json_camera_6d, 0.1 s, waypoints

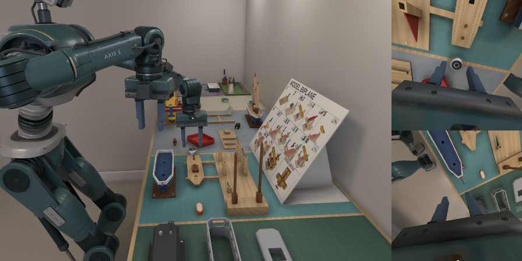R -113 -14 824, -1 94 35, 98 8 -21, 40. L -13 48 1199, 2 93 35, -100 4 -4, 49. Base. Camera 500, -2 -94 -34
{"right": {"position": [-0.113, -0.014, 0.824], "rotation": [0.221, -0.339, 0.914, 0.975, 0.083, -0.205], "gripper": 0.040}, "left": {"position": [-0.013, 0.048, 1.199], "rotation": [0.052, 0.353, -0.934, -0.998, 0.040, -0.040], "gripper": 0.049}, "base": [0.000, 0.000, 0.000]}

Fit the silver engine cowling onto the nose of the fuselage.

{"right": {"position": [-0.114, -0.014, 0.823], "rotation": [0.221, -0.339, 0.914, 0.975, 0.083, -0.205], "gripper": 0.040}, "left": {"position": [-0.013, 0.063, 1.207], "rotation": [0.058, 0.352, -0.934, -0.998, 0.042, -0.046], "gripper": 0.049}, "base": [0.000, 0.000, 0.000]}
